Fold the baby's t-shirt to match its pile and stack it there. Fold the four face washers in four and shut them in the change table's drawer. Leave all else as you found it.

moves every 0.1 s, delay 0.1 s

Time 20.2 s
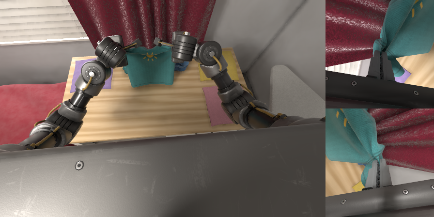C566 R510618384493566575500425566003e568616306 L451618378493566575513575435003e408617286

R499491506504499499500 L499491507
hold
hold
hold
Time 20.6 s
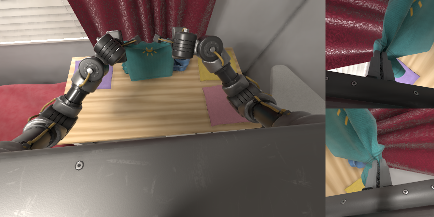C566 R510614387493562578498422562003e572611310 L451614381492562578510579439003e405614289

hold
hold
hold
hold
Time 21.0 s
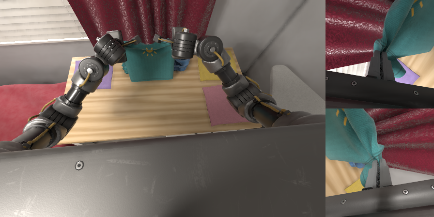C566 R510614387493562578498422562003e572611310 L451614381492562578510579439003e405614289

hold
hold
hold
hold
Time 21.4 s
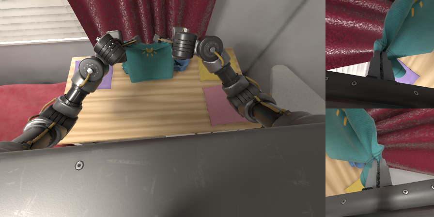C566 R510614387493562578498422562003e572611310 L451614381492562578510579439003e405614289

hold
hold
hold
hold
